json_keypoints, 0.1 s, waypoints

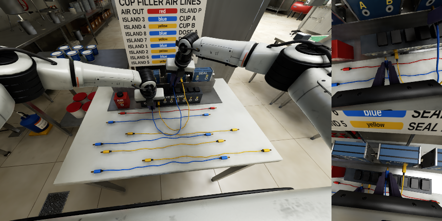R 673 -99 975, 34 13 -93, 0 -99 -14, 13. L 579 32 892, 34 1 -94, 1 -100 0, 13. Base. Head -5 50. Camera 147 -7 1369, 64 -6 -77, -9 -100 0
{"right": {"points": [632.2, -115.1, 1087.0, 673.4, -83.0, 977.7, 673.4, -115.2, 973.1]}, "left": {"points": [538.9, 31.1, 1004.6, 579.5, 15.5, 891.6, 579.3, 48.1, 891.8]}, "base": [0.0, 0.0, 0.000], "head": [-0.094, 0.872]}

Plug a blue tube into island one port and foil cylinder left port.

{"right": {"points": [644.8, -114.8, 1087.4, 685.6, -89.4, 977.0, 685.4, -109.2, 974.2]}, "left": {"points": [551.1, 31.1, 1004.8, 591.7, 21.8, 891.8, 591.5, 41.8, 891.8]}, "base": [0.4, 0.0, 0.000], "head": [-0.099, 0.871]}
